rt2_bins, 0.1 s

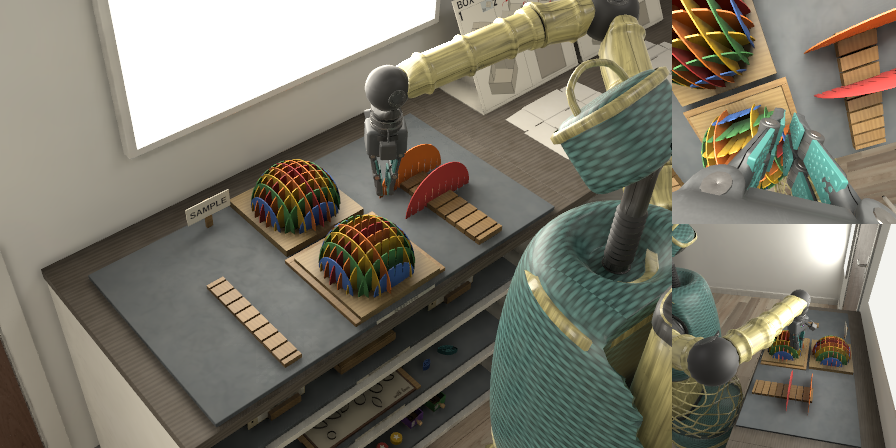R 611 -7 916, 0 0 -100, -54 -84 0, 10. Base. Camera -450 907 2063, 59 -44 -67, -60 -80 0

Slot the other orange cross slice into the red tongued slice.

0 136 114 128 129 128 105 232 128 128 128
